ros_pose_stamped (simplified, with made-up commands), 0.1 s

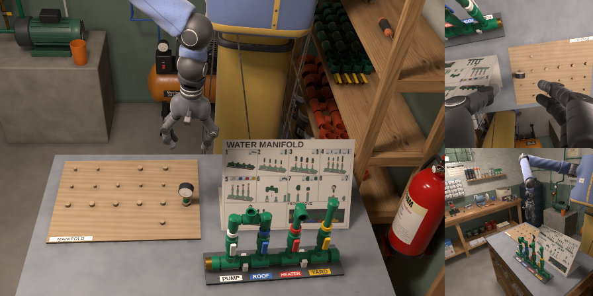R 691 -182 1128, 0 -3 -100, -4 -100 3, 72, tips 0 -48 176, 15 46 178, -15 46 178. Base. Camera 1747 -44 2092, -73 -3 -68, -8 100 5
pose: {position: {x: 0.6905, y: -0.1822, z: 1.1281}, orientation: {x: 1.000, y: -0.022, z: 0.002, w: 0.014}}
gripper: {position: 0.0722}
thumb: {thumb_x: 0.0000, thumb_y: -0.0482, thumb_z: 0.1763}
index: {index_x: 0.0152, index_y: 0.0465, index_z: 0.1779}
middle: {middle_x: -0.0152, middle_y: 0.0465, middle_z: 0.1780}
base: {forward: 0.0000, left: 0.0000, turn_left: 0.000}

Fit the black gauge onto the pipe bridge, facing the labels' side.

pose: {position: {x: 0.6782, y: -0.1896, z: 1.0778}, orientation: {x: 1.000, y: 0.018, z: 0.001, w: 0.010}}
gripper: {position: 0.0728}
thumb: {thumb_x: 0.0000, thumb_y: -0.0485, thumb_z: 0.1763}
index: {index_x: 0.0152, index_y: 0.0468, index_z: 0.1779}
middle: {middle_x: -0.0152, middle_y: 0.0468, middle_z: 0.1780}
